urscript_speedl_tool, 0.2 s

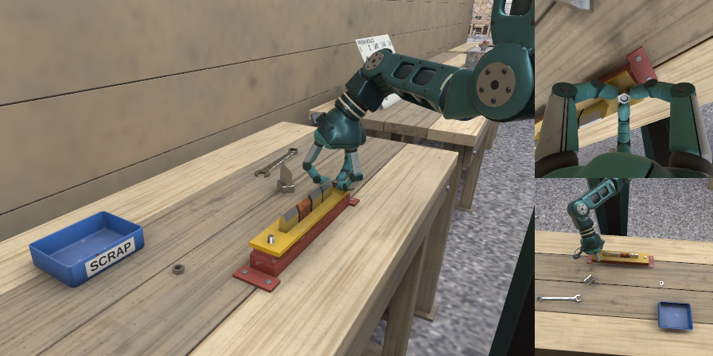R 143 341 746, 0 100 0, 100 0 -8, 20, tips 0 -18 136, 16 9 136, -15 9 136. Base. Camera 389, 0 40 92, 100 -1 0

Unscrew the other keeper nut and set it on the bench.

speedl(in_tool([0.000, 0.002, 0.001, -0.04, 0.00, 1.76]), a=5)
rq_move(235)
set_thumb([0.000, 0.009, -0.009])
set_index([-0.013, -0.011, -0.014])
set_middle([0.020, -0.017, -0.014])
set_base([0.000, 0.000, 0.00])
